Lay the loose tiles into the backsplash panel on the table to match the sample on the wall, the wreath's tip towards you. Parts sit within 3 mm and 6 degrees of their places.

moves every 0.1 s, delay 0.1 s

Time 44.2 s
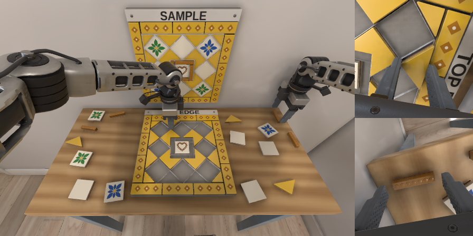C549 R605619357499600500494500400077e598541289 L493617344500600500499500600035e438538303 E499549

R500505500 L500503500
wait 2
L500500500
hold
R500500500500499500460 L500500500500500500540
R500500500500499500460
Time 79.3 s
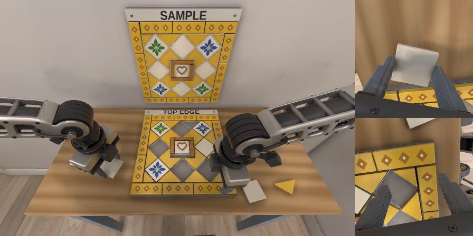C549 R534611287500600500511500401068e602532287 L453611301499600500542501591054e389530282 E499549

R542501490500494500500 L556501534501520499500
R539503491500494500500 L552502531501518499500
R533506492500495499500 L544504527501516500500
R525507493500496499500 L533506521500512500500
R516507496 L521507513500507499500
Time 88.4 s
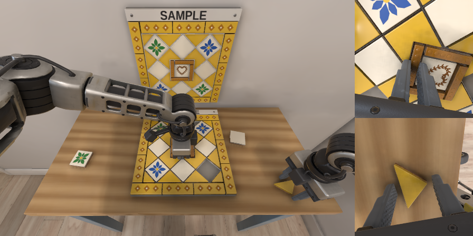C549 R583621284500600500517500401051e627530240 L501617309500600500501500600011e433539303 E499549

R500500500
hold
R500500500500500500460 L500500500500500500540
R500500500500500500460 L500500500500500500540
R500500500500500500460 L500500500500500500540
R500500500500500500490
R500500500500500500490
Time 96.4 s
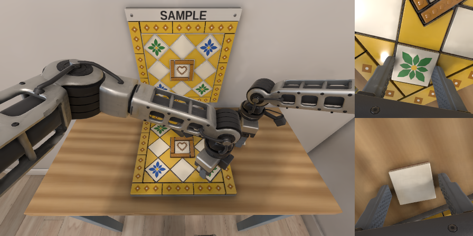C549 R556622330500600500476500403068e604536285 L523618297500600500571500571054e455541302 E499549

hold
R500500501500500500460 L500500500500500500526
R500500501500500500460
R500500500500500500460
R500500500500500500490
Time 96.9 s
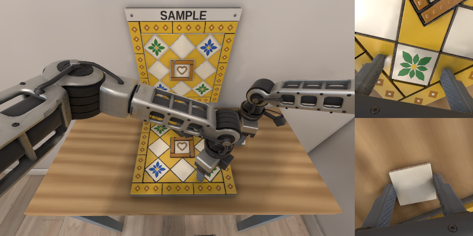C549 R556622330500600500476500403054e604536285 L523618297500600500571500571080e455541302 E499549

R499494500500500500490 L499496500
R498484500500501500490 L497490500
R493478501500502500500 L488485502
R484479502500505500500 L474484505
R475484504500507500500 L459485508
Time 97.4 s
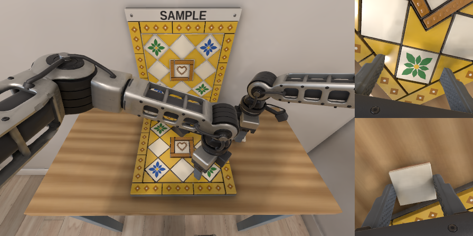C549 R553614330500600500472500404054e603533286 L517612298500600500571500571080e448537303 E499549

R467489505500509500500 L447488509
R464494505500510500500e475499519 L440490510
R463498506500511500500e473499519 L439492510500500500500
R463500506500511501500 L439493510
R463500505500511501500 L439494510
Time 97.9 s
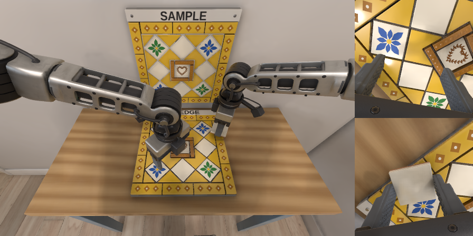C549 R534611333500600500454500411054e591533295 L486607304501600500571499571080e417530300 E499549

R463499505500511500500 L439493511
R463500505500510500500 L439493511
R464501506500510500500 L439493510e455488467
R464501506500511500500 L439494510
R466502505501510500500 L444494510
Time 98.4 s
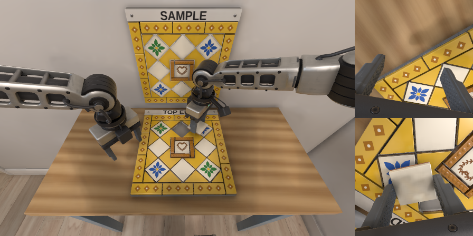C549 R513611337500600499437500422054e573536302 L453603310501600500571499570080e390525283 E499549

R470505504501508500500 L451495508
R478506503500506500500 L463496506
R486506502500504500500 L477497505
R493504501500502501500 L488498503
R498502501
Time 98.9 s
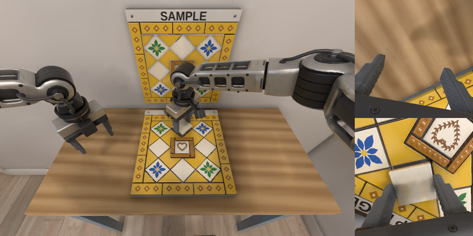C549 R503614338500600500429500429054e563539304 L435601313500600500571500571080e380525271 E499549

hold
hold
R501504500
R501507500
R500508499500501499500
R500506500
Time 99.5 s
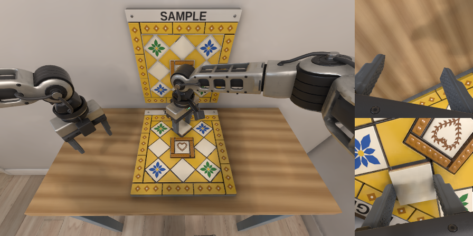C549 R503616338500600500429500429054e562540304 L435601313500600500571500571080e380525271 E499549

R500504500
R500503500
hold
hold
hold
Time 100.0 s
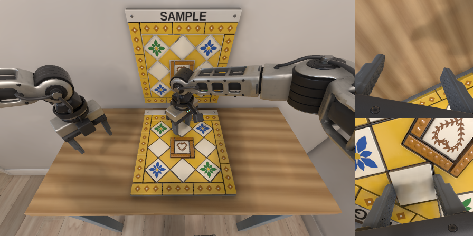C549 R503618338500600500429500430054e562541304 L435601313500600500571500571080e380525271 E499549

hold
hold
R500500500500500500520
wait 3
R501496500
R503490499
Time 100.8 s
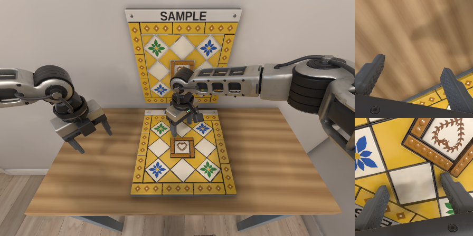C549 R503618338500600500429500430074e562540304 L435601313500600500571500571080e380525271 E499549

R511484497
R523483492
R537484486 L500500500
R548486482
R554489480
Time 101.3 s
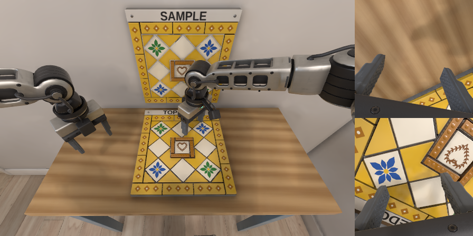C549 R518609332500600500429500430074e580534300 L435601313500600500571500571080e380525271 E499549

R555491480
R555492479
R554492479e547489467
R554493480e544490463
R555492480e541492459
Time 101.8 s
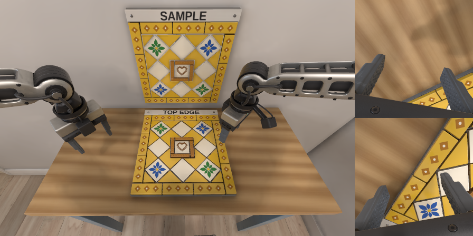C549 R548604321500600500429500430074e606529283 L435601313500600500571500571080e380525271 E499549

R551493481
R543494484
R532495488500500500500
R521497492
R512499496
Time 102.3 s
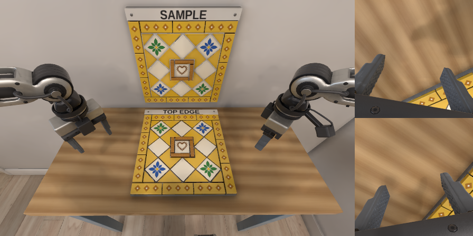C549 R569601313500600500429500430074e620527265 L435600313500600500571500571080e380524271 E499549

hold
hold
hold
hold
hold
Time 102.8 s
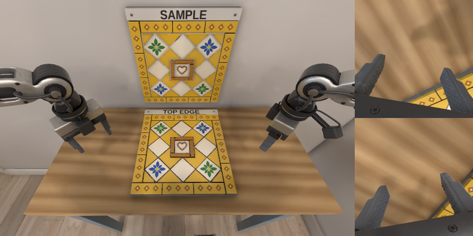C549 R570601313500600500429500430074e620527264 L435601313500600500571500571080e380524271 E499549

hold
hold
hold
hold
hold
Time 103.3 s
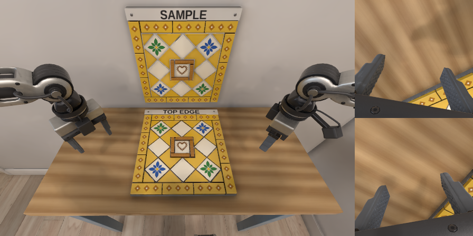C549 R570601313500600500429500430074e620527264 L435601313500600500571500571080e380524271 E499549

done
